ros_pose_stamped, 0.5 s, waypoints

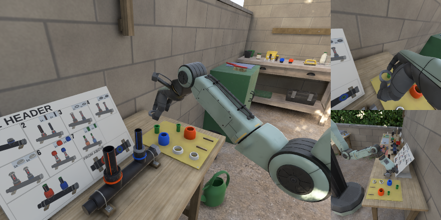R 757 -59 154, 30 32 -90, 74 -67 1, 26, tips 23 25 129, 22 87 130, 8 53 83, -13 49 73. Base. Camera 287 359 475, 63 -65 -43, -71 -70 2
pose: {position: {x: 0.7572, y: -0.0594, z: 0.1544}, orientation: {x: -0.891, y: -0.394, z: -0.208, w: 0.087}}
gripper: {position: 0.0256}
thumb: {thumb_x: 0.0226, thumb_y: 0.0251, thumb_z: 0.1288}
index: {index_x: 0.0222, index_y: 0.0870, index_z: 0.1301}
middle: {middle_x: 0.0082, middle_y: 0.0526, middle_z: 0.0828}
ring: {ring_x: -0.0133, ring_y: 0.0494, ring_z: 0.0735}
base: {forward: 0.0000, left: 0.0000, turn_left: 0.000}

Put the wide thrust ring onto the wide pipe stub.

pose: {position: {x: 0.6909, y: 0.1109, z: 0.2134}, orientation: {x: -0.907, y: -0.358, z: -0.209, w: 0.081}}
gripper: {position: 0.0227}
thumb: {thumb_x: 0.0225, thumb_y: 0.0265, thumb_z: 0.1282}
index: {index_x: 0.0222, index_y: 0.0838, index_z: 0.1293}
middle: {middle_x: 0.0082, middle_y: 0.0526, middle_z: 0.0827}
ring: {ring_x: -0.0133, ring_y: 0.0494, ring_z: 0.0734}
